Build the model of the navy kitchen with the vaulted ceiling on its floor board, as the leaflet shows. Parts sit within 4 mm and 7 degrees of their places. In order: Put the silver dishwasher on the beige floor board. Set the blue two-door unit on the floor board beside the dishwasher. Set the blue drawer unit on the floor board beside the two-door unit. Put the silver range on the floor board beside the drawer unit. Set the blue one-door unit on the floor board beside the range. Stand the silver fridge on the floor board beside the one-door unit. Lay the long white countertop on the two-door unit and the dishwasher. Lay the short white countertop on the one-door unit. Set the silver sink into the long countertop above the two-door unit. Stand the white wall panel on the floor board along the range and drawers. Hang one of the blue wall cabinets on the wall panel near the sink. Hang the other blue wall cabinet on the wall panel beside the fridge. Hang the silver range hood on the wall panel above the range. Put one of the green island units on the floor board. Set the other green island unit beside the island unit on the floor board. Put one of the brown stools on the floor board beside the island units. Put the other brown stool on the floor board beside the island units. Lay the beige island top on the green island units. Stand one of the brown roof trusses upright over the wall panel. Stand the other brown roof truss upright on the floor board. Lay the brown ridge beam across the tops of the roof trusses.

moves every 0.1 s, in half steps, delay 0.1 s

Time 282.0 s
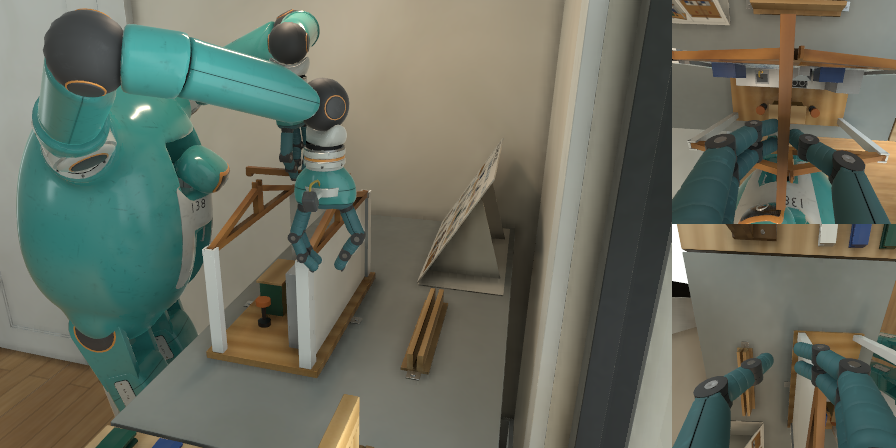C521 R496593448500600500402500522022t500480645i512519646m488519647e431515417 L482575514502600504468504405007t500512645i512488646m488488646e477516587

hold
hold
L499506494500502498500
L495514489500502496500
L497516494
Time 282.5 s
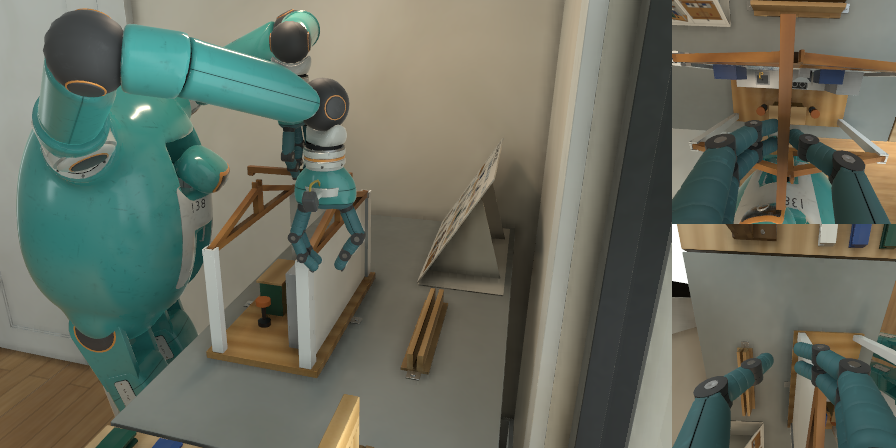C521 R496593448500600500402500522022t500480645i512519646m488519647e431515417 L482576513503600504468505405007t500512645i512488646m488488646e477516586

L498512498
L500514500
L500516500
L500514500
L500510500
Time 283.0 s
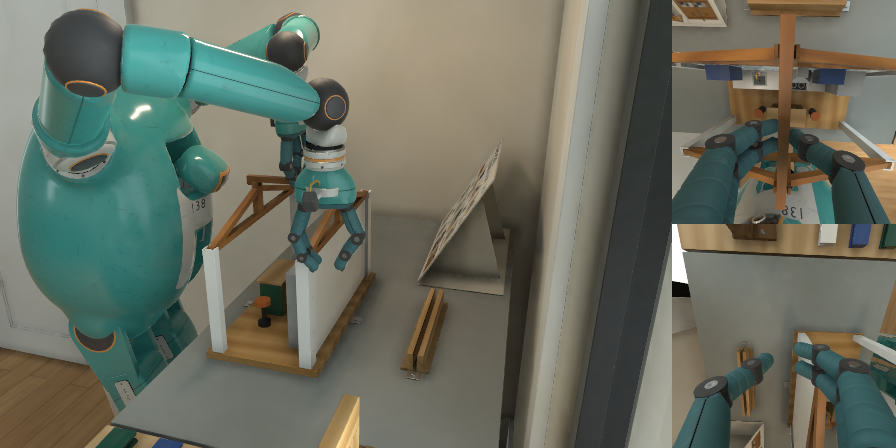C521 R496593448500600500402500522022t500480645i512519646m488519647e431515417 L482580513504600504468505405007t500512645i512488646m488488646e478518585

L500508500
L500506500
L500504500
hold
hold
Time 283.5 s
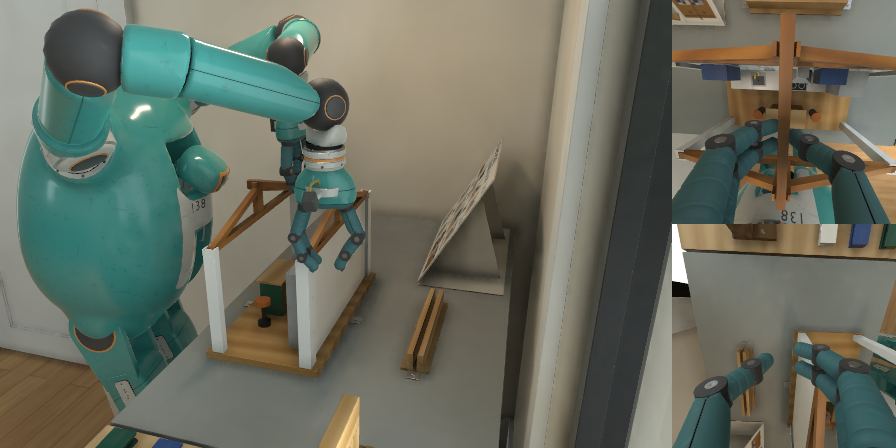C521 R496593448500600500402500522022t500480645i512519646m488519647e431515417 L482582512504600504468505405007t500512645i512488646m488488646e478518585

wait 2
Lt500493497i500506498m500506498
Lt500501500i500501500m500501500
Lt500502500i500499500m500498500
Lt500502500i500497500m500497500
Lt500503500i500496500m500496500
Lt500508500i500492500m500492500
Lt500516500i500484500m500484500
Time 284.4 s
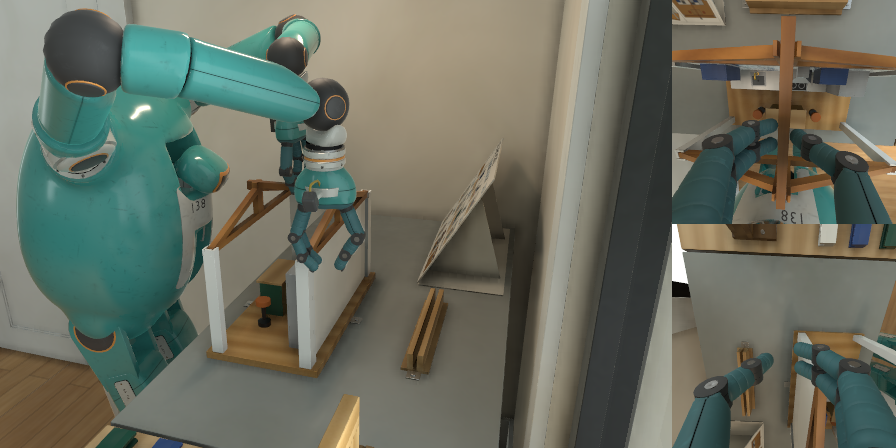C521 R496593448500600500402500522022t500480645i512519646m488519647e431515417 L482581512504600504468505405017t500517645i512483646m488484646e478518585

Lt500518500i500483500m500483500
Lm500487500
hold
Lm500497500
hold
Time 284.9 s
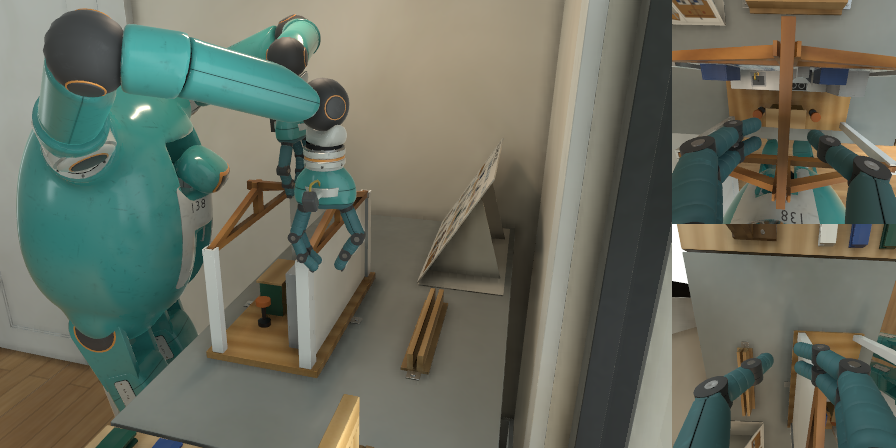C521 R496593448500600500402500522022t500480645i512519646m488519647e431515417 L482581512504600504468505405051t500535645i512466646m488467646e478518585

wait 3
L500498500
L500484500
L500462500
L506454521
L517462556e494478558
L527486589498502502500e499492588
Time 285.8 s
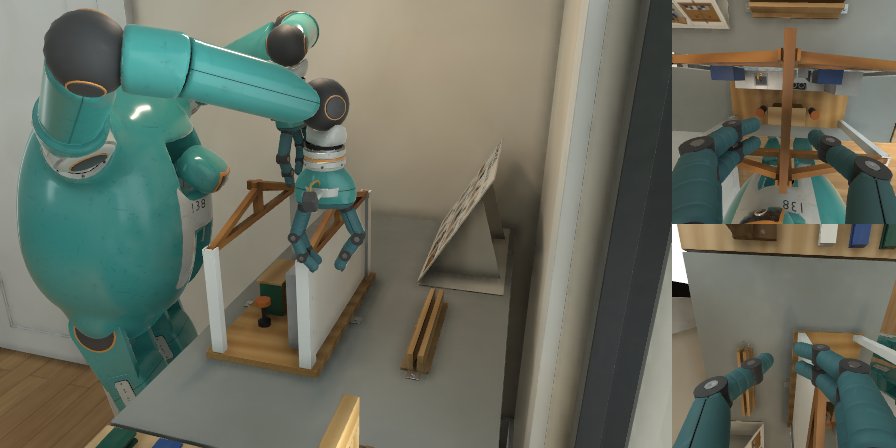C521 R496593448500600500402500522022t500480645i512519646m488519647e431515417 L483574516504600504468505405052t500535645i512466646m488467646e477514591

L533510610
L533528616498500502500
L533536616498500502500
L531538612498500502500
L531542610498500502500
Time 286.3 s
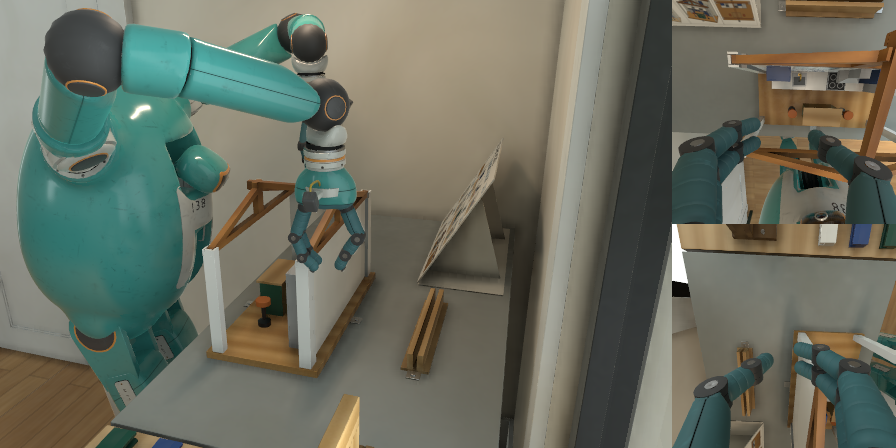C521 R496593448500600500402500522022t500480645i512519646m488519647e431515418 L492579545503600501467502406052t500535645i512466646m488467646e475520621

L530546599e473526586
L526550587500500502500e475524570
L518552560500500502500e483526549
L507550529
L503538506500500500500
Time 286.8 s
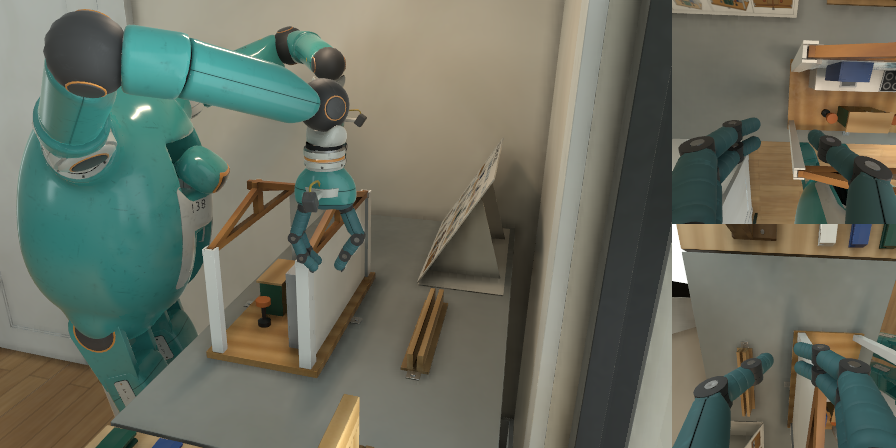C521 R496593448500600500402500522022t500480645i512519646m488519647e430515417 L499592568501600500467500406052t500535645i512466646m488467646e470528638

L500522500
L500508500
hold
L500502500
hold
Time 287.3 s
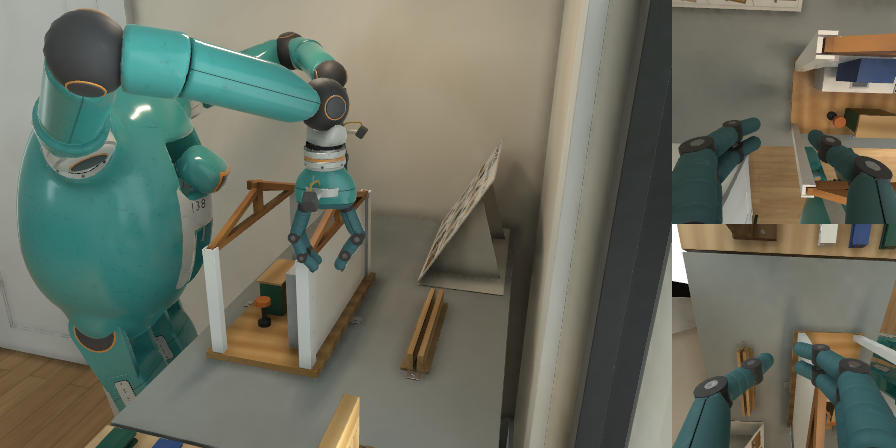C521 R496593448500600500402500522022t500480645i512519646m488519647e431515417 L499596568501600500467500406052t500535645i512466646m488467646e471529638

hold
hold
hold
hold
L498500500
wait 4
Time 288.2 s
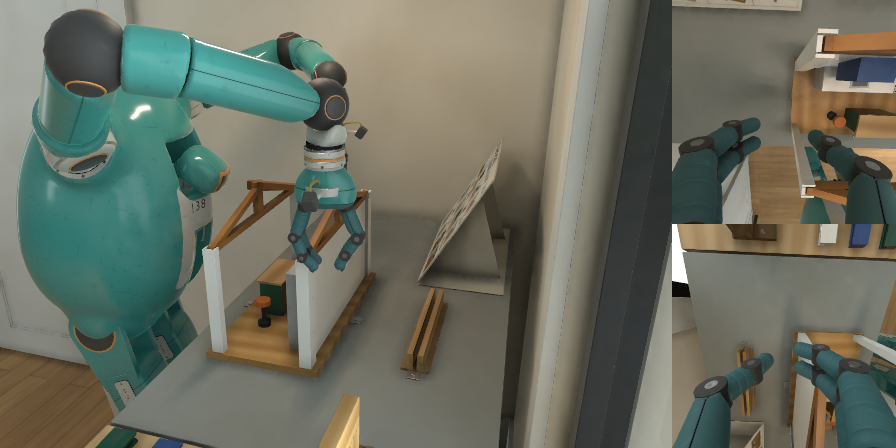C521 R496593448500600500402500522022t500480645i512519646m488519647e431515417 L498597568501600500467500406052t500535645i512466646m488467646e471529638

hold
hold
hold
hold
hold
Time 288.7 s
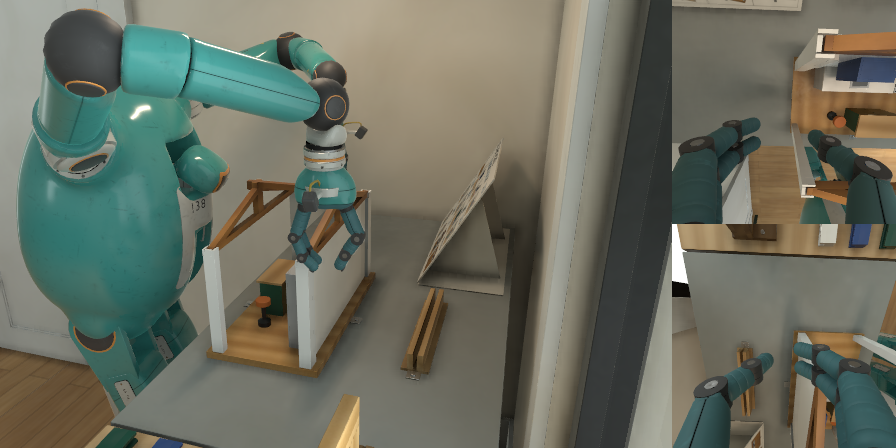C521 R496593448500600500402500522022t500480645i512519646m488519647e431515417 L498596568501600500467500406052t500535645i512466646m488467646e471529638

done
